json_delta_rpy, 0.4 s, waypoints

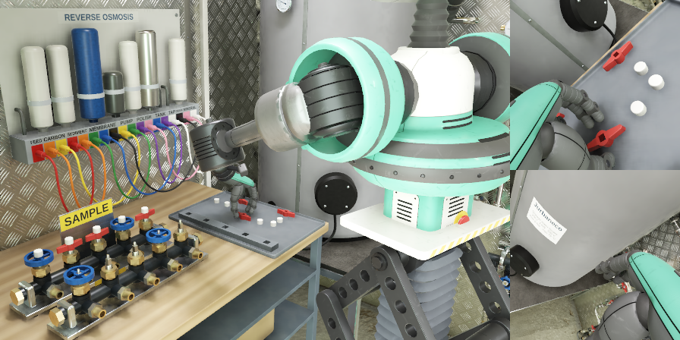R 265 -355 486, -1 0 -100, 88 -48 -1, 96, tips 15 -12 123, 21 106 124, 4 106 125, -13 107 122, -28 104 102. L 558 22 28, 0 1 -100, -17 99 1, 39, tips 15 -19 125, 23 -73 126, 6 -73 126, -10 -40 66, -22 -39 60. Base. Camera -505 753 597, 77 -56 -32, -58 -81 1

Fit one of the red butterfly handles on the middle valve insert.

{"right": {"position": {"x": -0.2, "y": 0.2, "z": 0.1}}, "left": {"position": {"x": 0.3, "y": -0.2, "z": -11.5}, "rotation": {"roll": 0.1, "pitch": -0.1, "yaw": 0.1}, "grip": 0.33, "thumb": {"thumb_x": -0.3, "thumb_y": -4.4, "thumb_z": -0.6}, "index": {"index_x": 0.0, "index_y": 3.0, "index_z": -1.0}, "middle": {"middle_x": 0.0, "middle_y": 2.4, "middle_z": -1.0}, "ring": {"ring_x": -1.0, "ring_y": 0.0, "ring_z": -0.2}, "little": {"little_x": 0.6, "little_y": -0.3, "little_z": -0.8}}}
